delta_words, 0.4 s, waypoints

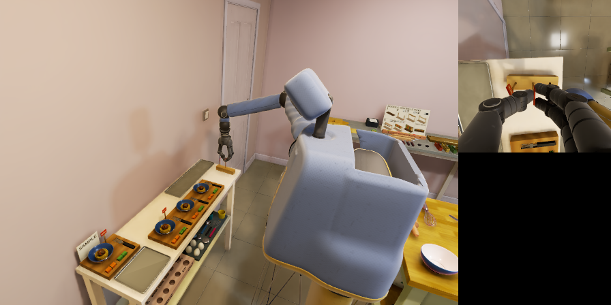R 16 883 1619, 7 100 -4, 87 -8 -48, 0, tips 0 -11 176, 15 8 177, -15 9 177. Base. Camera 994, 2 46 89, 100 -5 0

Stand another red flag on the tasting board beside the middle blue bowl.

R left 37 up 48 near 61 ccw 1t500513494i500489495m500490496 B500500500
